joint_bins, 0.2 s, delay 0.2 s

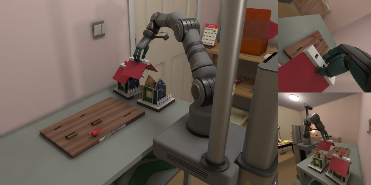R joints 32 40 1 58 39 95 -126, 517 -148 259, 20 5 -98, 0 100 5, 19, tips 13 26 106, 18 58 107, 3 58 107. Torso joints 576. Base. Camera -310 777 688, 60 -66 -45, -75 -66 -3

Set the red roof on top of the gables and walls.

133 130 127 139 126 121 116 14 128 128 128 128 128 128 128 128 128 128 128 128 128
